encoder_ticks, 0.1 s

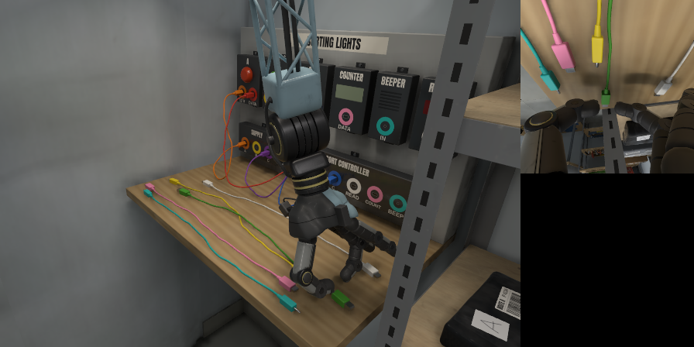R joints 15 60 0 107 93 -20 -106, 661 -258 32, 9 -38 -92, 99 -5 11, 22, tips 0 -24 158, 30 123 158, 0 22 160, -30 125 157. Torso joints 741. Camera 255 -535 447, 57 71 -40, 79 -62 3
2215,2736,2046,3269,3108,1821,841,22,0,-24,158,30,123,158,0,22,160,-30,125,157,741

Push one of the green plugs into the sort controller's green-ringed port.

2210,2742,2040,3266,3085,1829,865,22,0,-24,158,30,125,157,0,22,160,-30,125,157,741
